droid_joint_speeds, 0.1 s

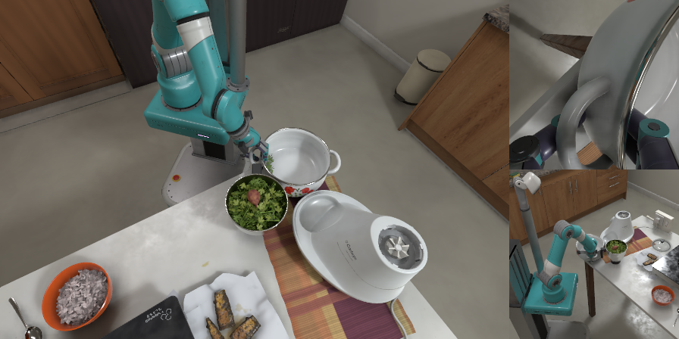R joints -47 20 127 50 30 -112, 247 327 61, -8 46 -88, -15 87 47, 7, tips 0 -14 122, 10 8 124, -10 7 124. Torso joints 535. Camera 680 390 705, -51 -9 -85, -25 97 5

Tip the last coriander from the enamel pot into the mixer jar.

[0.00, 0.00, 0.00, 0.00, 0.00, 0.00, 1.00, 0.000, 0.014, 0.000, 0.000, 0.000, 0.000, 0.000, 0.000, 0.000, 0.000]
